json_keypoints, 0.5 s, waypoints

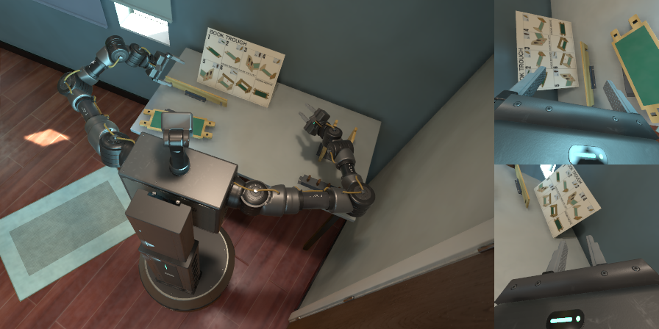R 617 -342 269, 68 67 -30, 61 -29 74, 36. L 578 266 275, 42 -63 -65, -63 31 -71, 110. Base. Camera -431 -278 1569, 47 6 -88, 32 -94 10
{"right": {"points": [535.2, -422.7, 304.5, 599.8, -334.3, 247.9, 634.1, -350.6, 289.7]}, "left": {"points": [528.1, 341.9, 353.6, 536.9, 286.4, 229.2, 619.2, 245.6, 321.1]}, "base": [0.0, 0.0, 0.000]}

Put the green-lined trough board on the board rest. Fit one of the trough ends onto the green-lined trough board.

{"right": {"points": [498.1, -448.2, 274.8, 580.9, -384.5, 209.3, 612.1, -424.3, 234.3]}, "left": {"points": [484.9, 390.8, 288.8, 464.7, 334.6, 166.1, 579.6, 316.6, 224.4]}}
